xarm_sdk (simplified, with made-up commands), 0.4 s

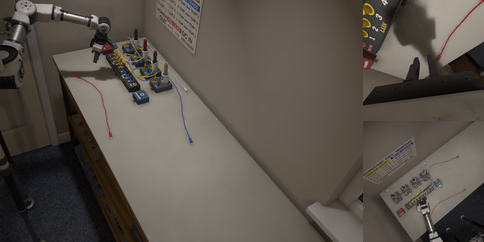R 698 255 953, -20 15 -97, -58 -82 -1, 21. Base. Camera 228 -1294 2047, 42 59 -69, 86 -49 10
arm.set_servo_cartesian([697.8, 255.4, 952.7, -179.7, 14.7, -35.1])
arm.set_gripper_position(164)
base.move(0.0, 0.0, 0.0)

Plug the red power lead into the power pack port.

arm.set_servo_cartesian([675.4, 241.0, 944.7, -179.7, 29.0, -44.0])
